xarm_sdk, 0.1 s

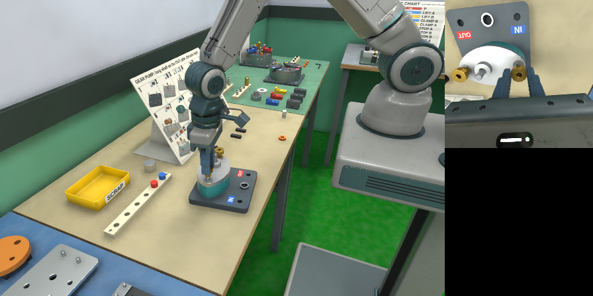R 462 274 113, 0 0 -100, -15 99 0, 26. Base. Camera 177 831 550, 34 -78 -52, -92 -40 0
arm.set_servo_cartesian([462.5, 273.8, 113.4, -179.9, 0.2, -171.4])
arm.set_gripper_position(204)
base.move(0.0, 0.0, 0.0)

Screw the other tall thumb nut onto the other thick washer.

arm.set_servo_cartesian([462.5, 274.0, 108.3, -179.9, 0.2, -171.4])
arm.set_gripper_position(136)
